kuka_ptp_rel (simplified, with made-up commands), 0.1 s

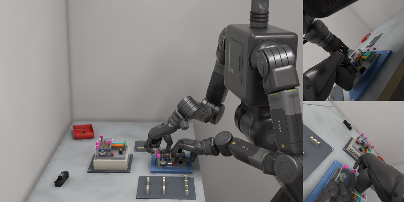R joints 9 18 -53 121 -22 -98 56, 334 -89 50, 5 -13 -99, 98 -16 7, 7, tips 18 31 106, 18 63 108, 6 44 73, -10 39 65, -21 38 59. L joints -9 21 -61 113 -53 -35 53, 265 -62 29, 51 -25 -82, -64 53 -56, 0, tips 21 -44 80, 18 -47 124, 6 -44 74, -10 -40 66, -22 -39 59. Torso joints 358. Base. Camera 614 1689 762, -14 -95 -27, -99 14 0

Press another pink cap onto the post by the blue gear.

R: GRIP(0.5)
